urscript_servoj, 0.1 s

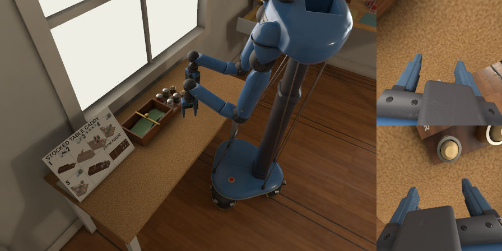R joints -10 7 103 0 -110 -50, 469 -146 877, 1 0 -100, 87 -50 1, 80. L joints -13 1 111 0 -112 -52, 421 138 882, 0 0 -100, -90 -43 0, 62. Torso joints 717. Base. Camera 164 1269 2050, 15 -66 -74, -97 -24 1
servoj([-0.1781, 0.1269, 1.7934, -0.0012, -1.9134, -0.8681]) # right
rq_move(38) # right
servoj([-0.2245, 0.0154, 1.9450, 0.0003, -1.9628, -0.9062]) # left
rq_move(88) # left
set_torso([0.717])
set_base([0.000, 0.000, 0.0000])

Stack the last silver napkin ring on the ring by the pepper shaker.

servoj([-0.1396, 0.0391, 1.9104, -0.0052, -1.9512, -0.9087]) # right
rq_move(22) # right
set_base([0.000, 0.000, -0.0002])
